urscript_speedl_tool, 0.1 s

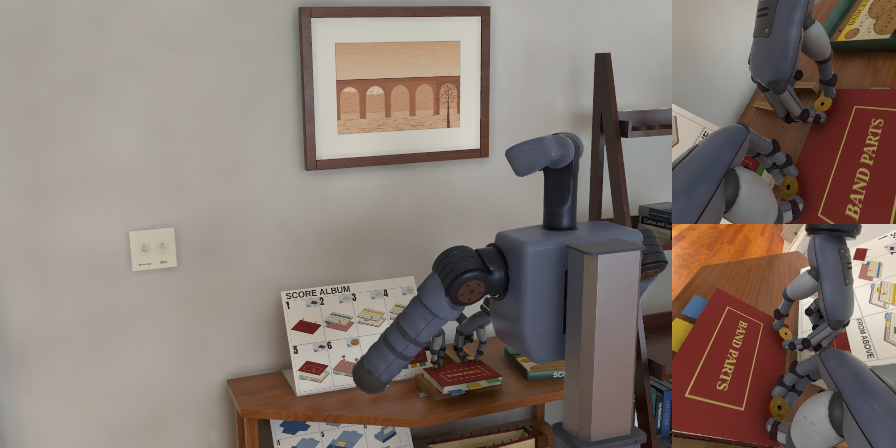R 364 818 1992, 0 100 0, -100 0 -4, 18, tips 15 30 124, 23 63 125, 6 62 125, -10 41 59, -21 40 53. L 260 817 1958, -1 100 0, -35 -1 -94, 18, tips 16 -27 124, 24 -59 126, 6 -60 124, -10 -40 59, -21 -40 54. Base. Camera 886, -1 20 98, 100 3 0

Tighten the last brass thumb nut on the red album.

speedl(in_tool([-0.004, 0.006, 0.000, 0.01, 0.01, 1.76]), a=5) # right
rq_move(249) # right
set_thumb([0.000, 0.000, 0.000]) # right
set_index([0.000, 0.000, 0.000]) # right
set_middle([0.000, 0.000, 0.000]) # right
set_ring([0.000, 0.000, 0.000]) # right
set_little([-0.002, 0.006, -0.009]) # right
speedl(in_tool([-0.001, -0.004, 0.000, 0.00, 0.01, 1.74]), a=5) # left
rq_move(247) # left
set_thumb([0.000, 0.000, 0.000]) # left
set_index([0.000, 0.000, 0.000]) # left
set_middle([0.000, 0.000, 0.000]) # left
set_ring([0.000, 0.000, 0.000]) # left
set_little([-0.003, -0.010, -0.010]) # left
set_base([0.000, 0.000, 0.00])
